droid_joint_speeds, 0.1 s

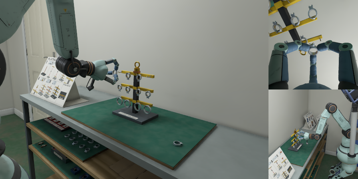R joints -28 27 131 31 -68 -52, 546 175 235, 98 0 -18, 14 66 74, 23, tips 0 -19 131, 17 10 131, -17 10 131. Torso joints 271. Base. Camera -63 -444 356, 75 62 -23, 64 -77 4

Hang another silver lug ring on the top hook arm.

[-0.09, 0.24, -0.27, 0.07, -0.19, -0.29, 0.94, 0.000, 0.000, 0.000, 0.000, 0.000, 0.000, 0.000, 0.000, 0.000, 0.000, 0.000, 0.000, 0.00]
